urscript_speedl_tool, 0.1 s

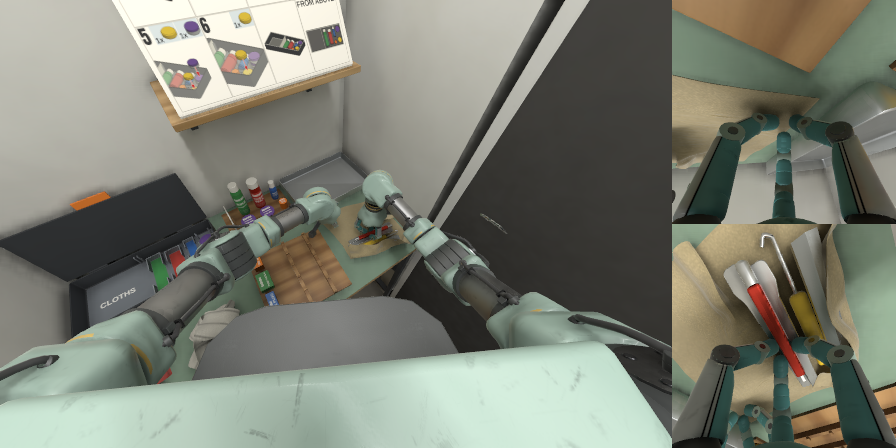R 119 711 460, 0 100 0, -52 0 -86, 15, tips 0 -15 145, 16 9 146, -12 2 144. L -19 713 534, 13 87 47, -99 11 7, 14, tips 0 15 146, 13 -7 147, -13 -7 147. Base. Head -5 55. Camera 1532, 0 82 57, 100 0 0

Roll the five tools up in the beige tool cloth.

speedl(in_tool([0.000, 0.000, 0.000, 0.00, 0.00, 0.00]), a=5) # right
rq_move(216) # right
set_thumb([0.000, 0.000, 0.000]) # right
set_index([0.014, 0.011, 0.000]) # right
set_middle([0.000, 0.000, 0.000]) # right
speedl(in_tool([0.000, 0.000, 0.000, 0.00, 0.00, 0.00]), a=5) # left
rq_move(221) # left
set_thumb([0.000, 0.000, 0.000]) # left
set_index([0.000, 0.000, 0.000]) # left
set_middle([0.000, 0.000, 0.000]) # left
set_base([0.000, 0.000, 0.00])
set_head([0.00, 0.00])
